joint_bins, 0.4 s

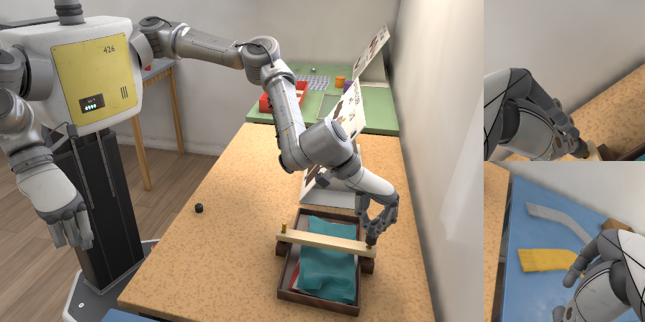R joints 65 93 -64 134 -122 68 -103, 484 -323 204, 3 -1 -100, 98 -17 3, 14, tips 16 30 122, 18 72 124, 7 47 80, -11 43 71. L joints 84 26 -98 59 55 -56 90, 875 112 113, 8 2 -100, -94 -33 -8, 0, tips 17 -44 134, 25 -54 135, 6 -54 134, -11 -52 131. Torso joints 721. Base. Camera 1002 -511 627, -53 68 -50, 80 60 -3

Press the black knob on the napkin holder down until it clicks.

128 129 128 130 128 128 129 33 128 128 128 128 128 128 128 128 128 128 128 128 132 140 131 154 122 116 138 90 125 148 129 128 108 129 128 111 128 128 109 128 128 128 128 128
